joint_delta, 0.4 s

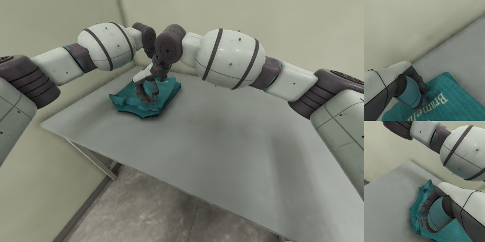R joints 120 23 -76 104 79 -66 13, 692 161 902, -1 -1 -100, 39 92 -1, 12, tips 21 41 153, 30 74 154, 6 74 154. L joints 124 31 -82 68 77 -67 17, 976 148 865, -13 5 -99, -93 34 13, 0, tips 21 -43 154, 29 -63 155, 6 -64 154. Torso joints 273. Base. Head 2 46. Camera 260 3 1222, 70 3 -72, 4 -100 0

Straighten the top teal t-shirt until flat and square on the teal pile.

Rt500500500i500501501m500500500 L501498501497500498499499t502479493i500513495m500506497 B500500500
